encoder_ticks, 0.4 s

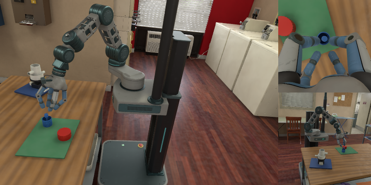R joints 51 -102 25 106 0 25 116, 472 249 108, 25 31 -92, 44 -88 -17, 36, tips 0 -28 157, 28 0 157, 0 27 158, -27 0 157. Torso joints 575. Base. Camera 149 1061 671, -11 -87 -49, -99 7 11
2624,893,2330,3258,2048,2336,3368,36,0,-28,157,28,0,157,0,27,158,-27,0,157,575,0,0,2048

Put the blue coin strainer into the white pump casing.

2421,1091,2485,2992,2045,2705,3376,36,0,-28,157,27,0,158,0,28,158,-27,0,158,576,0,0,2048
